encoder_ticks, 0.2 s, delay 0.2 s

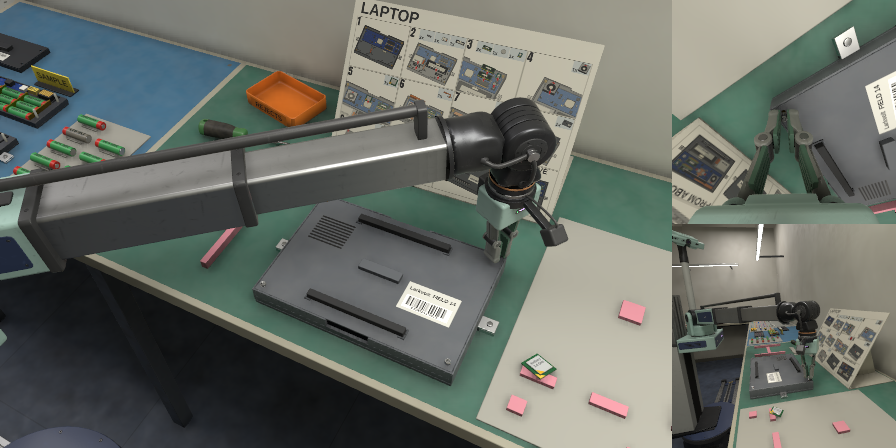R joints 54 93 228 228 0 -93 -113, 594 -737 57, 0 0 -100, -86 51 0, 7. Torso joints 577. Base. Camera -59 -847 820, 58 35 -74, 46 -88 -6
2658,3102,228,228,2048,995,761,7,577,0,0,2048

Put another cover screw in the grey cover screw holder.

2613,3118,200,200,2047,980,1145,0,577,0,0,2048
